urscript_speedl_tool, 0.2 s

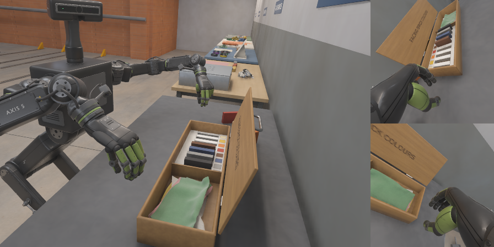R -113 347 513, 15 99 -6, 93 -16 -33, 37, tips 15 21 124, 21 73 126, 4 73 125, -13 73 122, -28 75 110. L 113 411 1241, 4 100 -5, -35 6 93, 34, tips 14 -23 124, 23 -71 126, 6 -71 125, -10 -41 66, -21 -39 60. Base. Camera 1357, 3 39 92, 100 -7 0

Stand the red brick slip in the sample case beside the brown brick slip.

speedl(in_tool([0.000, 0.000, 0.000, 0.00, 0.00, 0.00]), a=5) # right
rq_move(157) # right
set_thumb([0.000, 0.000, 0.000]) # right
set_index([0.000, 0.000, 0.000]) # right
set_middle([0.000, 0.000, 0.000]) # right
set_ring([0.000, 0.000, 0.000]) # right
set_little([0.000, 0.000, 0.000]) # right
speedl(in_tool([-0.074, 0.192, -0.003, 0.00, -0.03, -0.49]), a=5) # left
rq_move(165) # left
set_thumb([0.000, 0.000, 0.000]) # left
set_index([0.000, 0.000, 0.000]) # left
set_middle([0.000, 0.000, 0.000]) # left
set_ring([0.000, 0.000, 0.000]) # left
set_little([0.000, 0.000, 0.000]) # left
set_base([0.000, 0.000, 0.00])
